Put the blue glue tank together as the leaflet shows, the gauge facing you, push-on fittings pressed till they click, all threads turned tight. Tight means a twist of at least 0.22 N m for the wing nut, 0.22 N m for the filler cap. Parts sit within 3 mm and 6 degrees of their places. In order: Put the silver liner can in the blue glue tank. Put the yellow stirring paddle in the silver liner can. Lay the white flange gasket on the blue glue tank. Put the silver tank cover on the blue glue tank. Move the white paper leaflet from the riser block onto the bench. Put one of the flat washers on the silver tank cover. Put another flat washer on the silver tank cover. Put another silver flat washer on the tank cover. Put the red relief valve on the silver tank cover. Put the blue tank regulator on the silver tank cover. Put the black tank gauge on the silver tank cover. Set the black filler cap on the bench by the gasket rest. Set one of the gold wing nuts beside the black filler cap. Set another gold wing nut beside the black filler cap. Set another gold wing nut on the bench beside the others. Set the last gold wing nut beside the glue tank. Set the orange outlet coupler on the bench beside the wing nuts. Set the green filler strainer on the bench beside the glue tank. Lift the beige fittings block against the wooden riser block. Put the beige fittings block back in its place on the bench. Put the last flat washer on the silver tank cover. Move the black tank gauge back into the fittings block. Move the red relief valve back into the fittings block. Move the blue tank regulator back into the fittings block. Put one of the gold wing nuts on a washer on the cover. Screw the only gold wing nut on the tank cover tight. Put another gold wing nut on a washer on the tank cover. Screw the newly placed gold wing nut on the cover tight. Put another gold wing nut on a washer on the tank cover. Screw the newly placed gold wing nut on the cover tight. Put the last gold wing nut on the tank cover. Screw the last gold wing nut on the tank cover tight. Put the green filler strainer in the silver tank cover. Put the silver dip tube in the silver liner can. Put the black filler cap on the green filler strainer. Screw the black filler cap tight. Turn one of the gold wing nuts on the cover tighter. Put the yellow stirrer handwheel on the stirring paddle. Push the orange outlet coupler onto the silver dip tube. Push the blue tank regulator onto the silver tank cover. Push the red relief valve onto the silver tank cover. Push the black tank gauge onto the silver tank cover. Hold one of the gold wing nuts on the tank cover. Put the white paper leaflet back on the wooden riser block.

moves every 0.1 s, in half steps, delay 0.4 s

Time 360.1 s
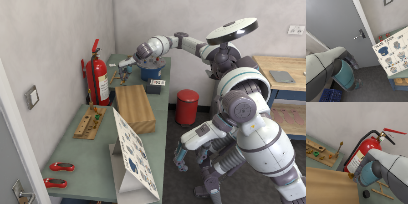C535 R456702626489599501402489517000t521549653i525567655m509556578e560662709 L536654392500600500595500532040t521473653i530412655m506412654e634685380

R491598558498486501500
R496606539498488501500
R501612522500490500500
R502608512501492502500
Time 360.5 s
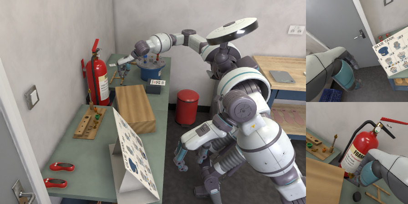C535 R451710646489599499401489503000t521549653i525567655m509556578e576658714 L536654392500600500595500532040t521473653i530412655m506412654e634685380

R502590504501494502500
R503568501e492508498
R500536500
hold
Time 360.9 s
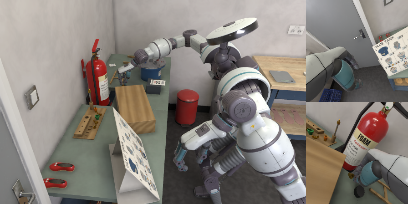C535 R451728653489599498401489496000t521549653i525567655m509556578e580659715 L536654392500600500595500532040t521473653i530412655m506412654e634685380

hold
R502500499
hold
R500504500
